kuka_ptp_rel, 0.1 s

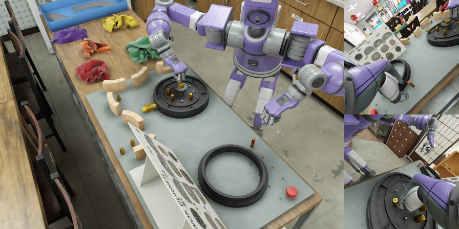R joints 106 108 -67 134 126 -64 -54, 317 -285 78, 0 0 -100, 26 96 0, 0, tips 13 41 124, 17 51 125, 6 44 70, -10 41 63. L joints 135 67 -81 122 95 -67 12, 483 168 146, 0 0 -100, -70 71 0, 15, tips 15 -26 125, 16 -68 125, 7 -43 74, -10 -40 66. Torso joints 257. Base. Camera 1280 175 967, -61 -32 -73, -43 90 -4

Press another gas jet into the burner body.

R: PTP_REL {A1 -0.09, A2 -0.07, A3 -0.10, A4 0.00, A5 -0.12, A6 0.15, A7 -0.01}
R: GRIP(0.3)
L: GRIP(15.1)
